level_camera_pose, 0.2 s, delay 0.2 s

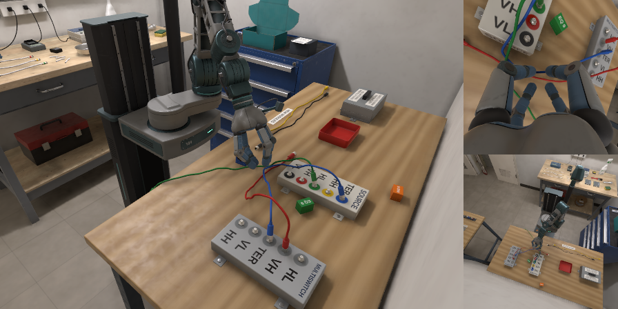R 93 509 681, 30 84 -46, -84 0 -55, 32, tips 0 -26 157, 26 0 158, 0 26 157, -26 0 158. Base. Camera 583, 1 58 81, 100 -2 0
R523627420530584454416500445032t500500500i500500500m500500500r500500500 B500500500

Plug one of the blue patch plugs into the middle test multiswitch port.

R526632417531583454416500445032i501500500
